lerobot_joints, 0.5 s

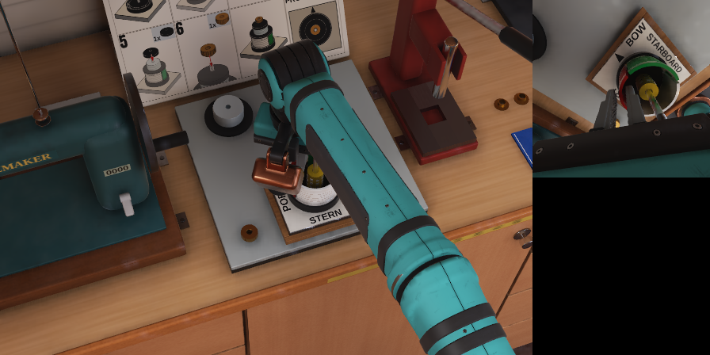R joints -14 9 87 0 83 -140, 737 164 92, 0 -1 -100, -44 -90 0, 15. Camera -4 323 1222, 54 -8 -84, -17 -99 -1
{"j1.pos": -13.7, "j2.pos": 9.5, "j3.pos": 87.3, "j4.pos": -0.3, "j5.pos": 83.1, "j6.pos": -140.2, "grip.pos": 14}

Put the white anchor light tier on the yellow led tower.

{"j1.pos": -13.8, "j2.pos": 10.0, "j3.pos": 82.2, "j4.pos": -0.3, "j5.pos": 87.6, "j6.pos": -140.6, "grip.pos": 14}
